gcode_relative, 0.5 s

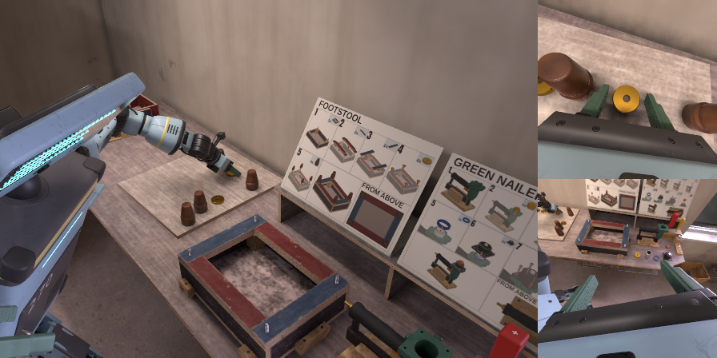R 293 -303 464, 59 59 -56, 80 -53 28, 110. L 372 784 31, 44 49 -76, 74 -67 0, 63. Base. Camera 637 -640 923, -7 84 -54, 100 8 -1

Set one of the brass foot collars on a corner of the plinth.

T2 G91 G1 X0.9 Y-2.0 Z5.1 A0.0 B0.0 C-0.3 S37.8
